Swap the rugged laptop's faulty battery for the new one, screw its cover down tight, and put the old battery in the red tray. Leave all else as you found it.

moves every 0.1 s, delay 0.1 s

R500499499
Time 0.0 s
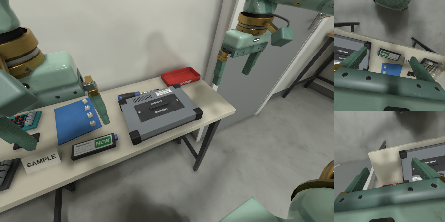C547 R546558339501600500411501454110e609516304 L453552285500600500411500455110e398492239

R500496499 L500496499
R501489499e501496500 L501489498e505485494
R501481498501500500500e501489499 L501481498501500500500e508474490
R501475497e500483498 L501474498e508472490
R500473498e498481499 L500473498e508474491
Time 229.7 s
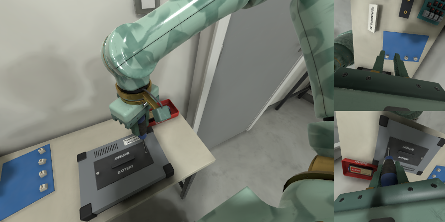C547 R479580306495600504437500422029e546494319 L376587265500600500454500589024e367547195

R501498499499521500500e500500500
R500495499499486500500
R500495499499461500500
R500497499500447500500
R499499499501443500500
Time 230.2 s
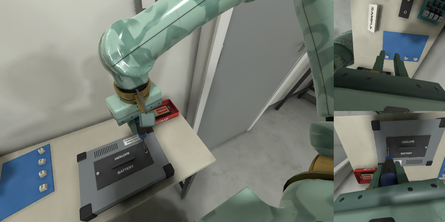C547 R479578306495600504428499431029e547495320 L376587265500600500454500589024e368547195

R499500499501442500500
R500500499500442499500
R500500498500442499500
R500500498501442500500
R501500498501442500500
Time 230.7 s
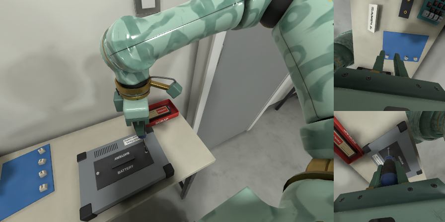C547 R479578305495600497530499405029e550510328 L376587265500600500454500589024e368547195

R501500499500442500500
R501500499500441500500
R501500499501442500500
R501499499501442500500e493512502
R501499499501442500500
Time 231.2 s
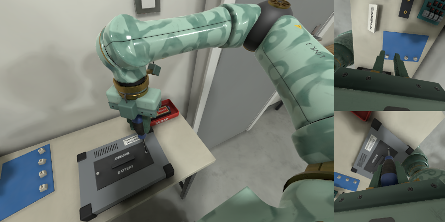C547 R479578305499600494599500486029e548522331 L376587265500600500454500589024e368547195

R501499499500442500500
R502500500500442499500
R502500500501442499500
R501500500501442500500
R501500501500442500500
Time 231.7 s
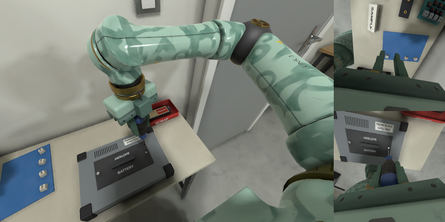C547 R480578305505600497556499583029e544531332 L376587265500600500454500589024e368547195

R501500501500442500500
R500500501500446500500
R500501500500466499500
R500502499
R500503500500499500500
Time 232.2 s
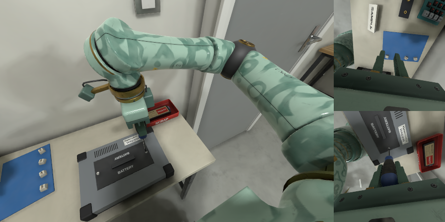C547 R480579306505600502464500593029e541540332 L376587265500600500454500589024e368547195

R501505500
hold
hold
R500502499500500500500
hold
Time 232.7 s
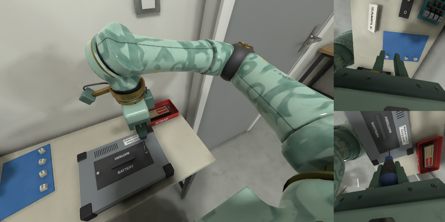C547 R480580306505600503463499593029e542542332 L376587265500600500454500589024e368547195

R500502500500504500500
R501502500499524500500
R501503499499545501500
R501503498500555500500
R500503499500557499500
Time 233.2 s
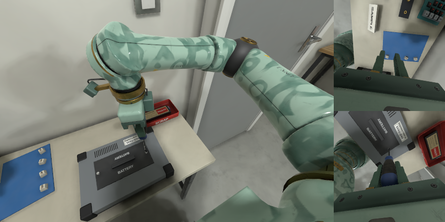C547 R480580306505600500497500600029e543538333 L376587265500600500454500589024e368547195

R500503499499557499500e506483500
R500503499499557499500
R500503499499557500500
R500503499499557500500
R500502499499557499500
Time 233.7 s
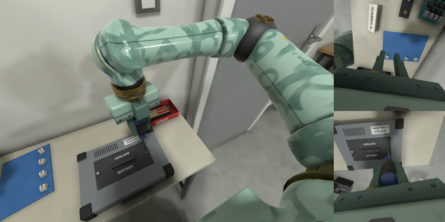C547 R479580305502600495586500550029e546527332 L376587265500600500454500589024e368547195

R500502500499557499500
R500502500499557499500
R500502500499557500500
R500502500499557500500
R500502500499557499500
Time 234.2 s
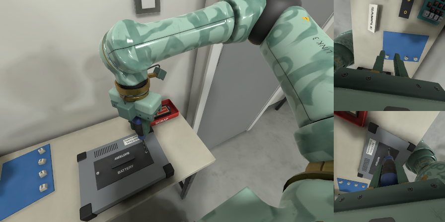C547 R479580305496600495586501448029e549516330 L376587265500600500454500589024e368547195

R500502500499556499500
R501502500499557500500
R501502500499557500500
R501502501499557500500
R501502500498557500500
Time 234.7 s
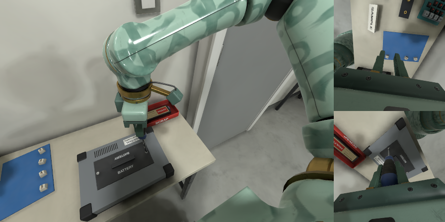C547 R479580306493600501496500400029e549504325 L376587265500600500454500589024e367547195

R502502500499556500500
R502502500499556500500
R501501500499551500500
R500498499499520500500
R500494499499485500500
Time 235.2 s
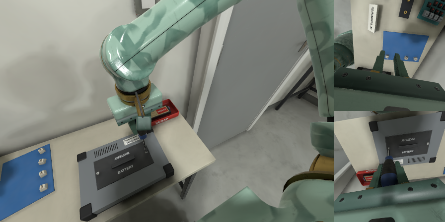C547 R479580306496600505412499453029e544490316 L376587265500600500454500589024e368547195

R500494499499461500500
R500498499500448500500
R499500499501443500500
R499500499501442500500
R499499498501442500500
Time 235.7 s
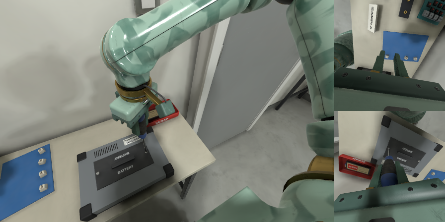C547 R479578306494600502465499406029e549500323 L376587265500600500454500589024e368547195

R500499498501442499500
R500500498500442499500
R500500499500442500500
R501500499500442500500
R502500498501441500500
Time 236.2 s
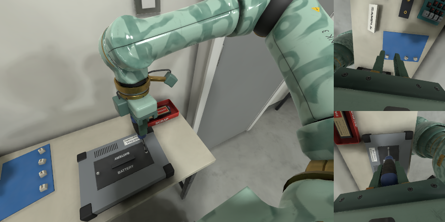C547 R479578305496600495568499427029e550514329 L376587265500600500454500589024e368547195

R501500498501441500500
R501500499501442500500
R501500500500442500500
R502499500500442500500
R502499500501442500500
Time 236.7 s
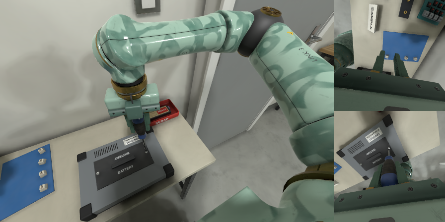C547 R479578305502600494595500530029e547526332 L376587265500600500454500589024e368547195

R502500499501442500500
R501500500501442499500
R501500501500442499500
R501500501500442500500
R501500500500446500500e495514499
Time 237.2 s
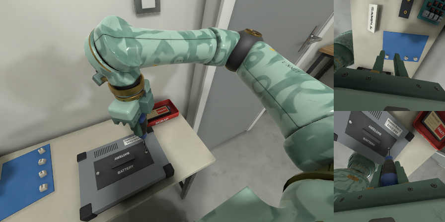C547 R480578305506600500514500599029e543536333 L376587265500600500454500589024e368547195

R500500500500467500500
R500501500500490500500
R500504500500499500500
R500506500
hold
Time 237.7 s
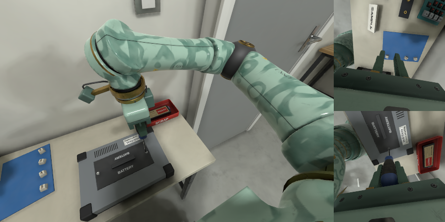C547 R480579306505600502463500593029e542541332 L376587265500600500454500589024e368547195

R501502499
R501502499500500500500
hold
R500502500500504500500
R500502499500524500500
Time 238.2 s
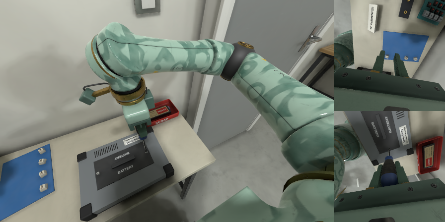C547 R480580306505600503463499593029e542541332 L376587265500600500454500589024e368547195

R500502499499545500500
R499502499499555500500
R499502499500557500500
R500502499500557500500
R500502500499557500500
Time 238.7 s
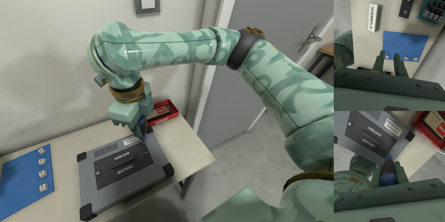C547 R479580305505600498539500592029e544532333 L376587265500600500454500589024e368547195

R500502500499557500500
R499502499500557500500
R499502499500557499500
R500502500499557500500
R500502500499557500500
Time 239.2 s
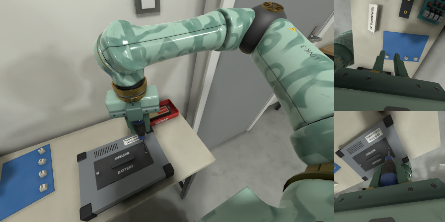C547 R479580305501600495600500510029e547522331 L376587265500600500454500589024e368547195

R500502500499557500500
R500502500499557500500
R500502501499555500500
R500499500500491500500
hold
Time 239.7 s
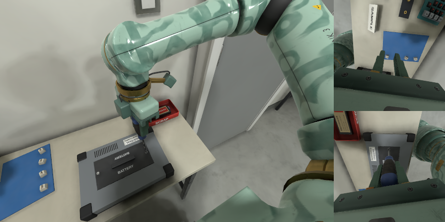C547 R479580306495600497559500419029e550511328 L376587265500600500454500589024e368547195

hold
hold
hold
R500501500500509500500
R499503500500517500500
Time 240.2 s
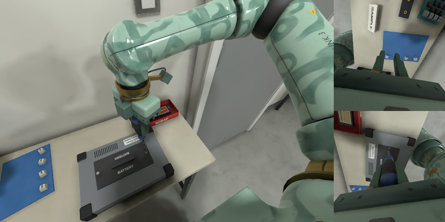C547 R479580305496600495579500438029e549514329 L376587265500600500454500589024e368547195

R500503500500518500500
R500503500500516500500
R500503501500510500500
hold
hold
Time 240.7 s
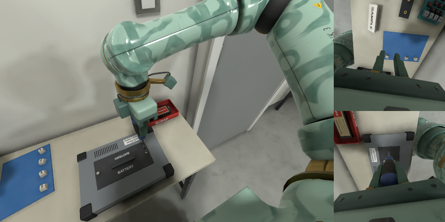C547 R479580306496600497561500420029e549511328 L376587265500600500454500589024e368547195

R500501500500495500500
R500499500500488500500
R500493500500488500500
R500486499500489501500
R498479496501473500500
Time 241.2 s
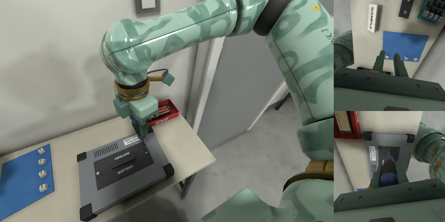C547 R479579306496600496570499429029e549512328 L376587265500600500454500589024e368547195

R492476491501453500500
R478484481500444499500
R464495471500442499500
R452499463501442500500
R447500458501443500500
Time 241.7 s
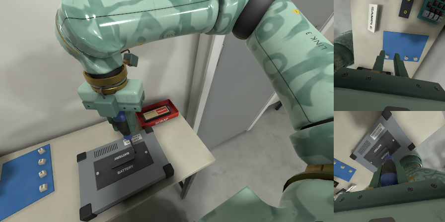C547 R469570298501600494600499505029e536515327 L376587265500600500454500589024e368547195

R447500458500443500500
R451501462500442501500
R462503471500442501500
R475505481500443501500
R488507491500443500500
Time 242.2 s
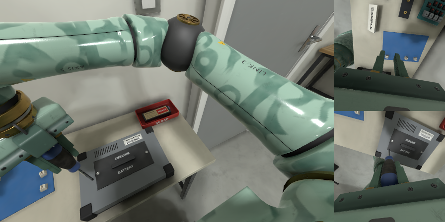C547 R443571277506600499540499592029e502526313 L376587265500600500454500589024e368547195

R497509498501446500500e493521496
R500506501500467500500e499510500
R501501500500489500500
hold
hold
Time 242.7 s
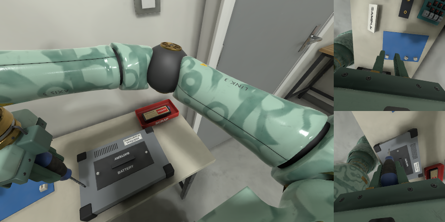C547 R440574275505600503467499595029e498534310 L376587265500600500454500589024e368547195

hold
hold
hold
R501500500
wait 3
R505500517
R509502532499500500500
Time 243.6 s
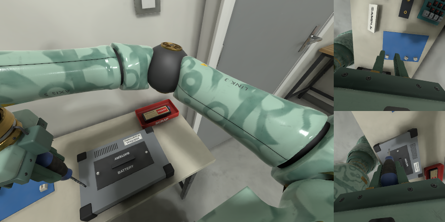C547 R440574275505600503468499595029e498534310 L376587265500600500454500589024e368547195

R509504528
R505505515
R501506504
R500506500
R501507500
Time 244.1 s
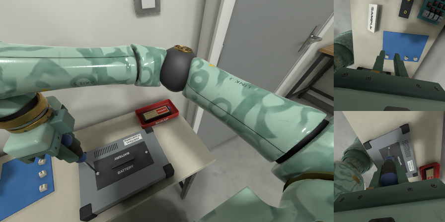C547 R443577286505600502468500595029e504538316 L376587265500600500454500589024e368547195

R501506500
R500503499
hold
hold
hold
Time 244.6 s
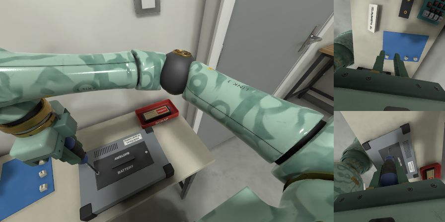C547 R443579286505600502468499595029e503539316 L376587265500600500454500589024e368547195

R501502500500524500500
R501502499500548501500
R501503499499555501500
R500503500499556500500
R500503500499556499500e505485502
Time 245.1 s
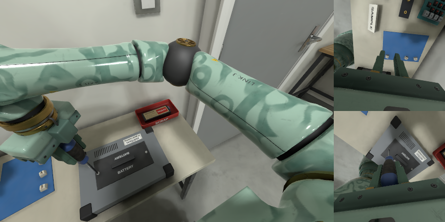C547 R443579286504600499523500597029e505533317 L376587265500600500454500589024e367547195

R500503499500557500500
R500503499500557500500
R500503500499556500500
R500503500499556500500
R500503500500557499500
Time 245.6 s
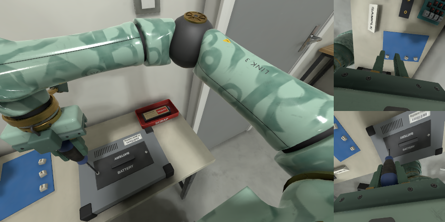C547 R442579286500600495597501526029e509523318 L376587265500600500454500589024e367547195

R500503500500556499500
R500503500500556500500
R500503500499556500500
R500503500499556500500
R500503500500557500500e498473484
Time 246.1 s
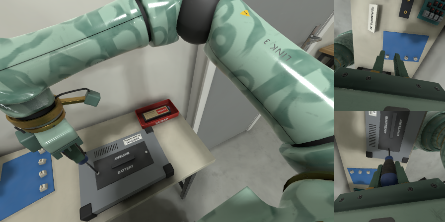C547 R442579286495600496569501428029e511510315 L376587265500600500454500589024e367547195

R501503500500557500500
R501503500499556500500e496473478
R501503500499556500500e494479479
R501503500499557500500e493491487
R501503500499557500500e495499495
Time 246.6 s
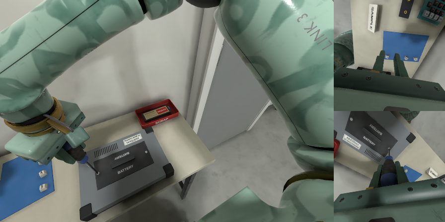C547 R442579287493600503470501405029e510496305 L376587265500600500454500589024e368547195

R501503500499556500500e495504499
R501502499499550500500e496509504
R501499499499519500500e501514512
R501495499499485500500
R501495499499461500500
